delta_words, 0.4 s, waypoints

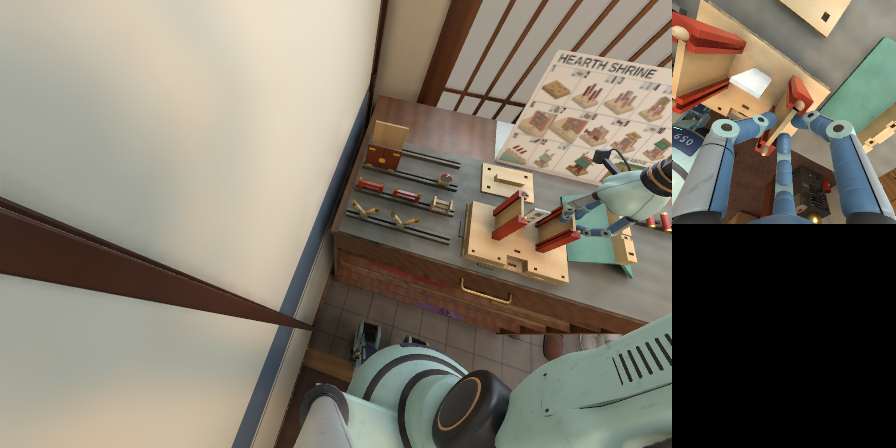R 544 497 238, -5 100 1, 96 5 -26, 20, tips 0 -18 147, 15 9 146, -16 9 146. Base. Camera 641, 0 91 42, 100 0 0

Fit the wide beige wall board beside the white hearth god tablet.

R left 4 up 25 away 4 ccw 2 open 1t500500500i500500500m500500500 B500500500
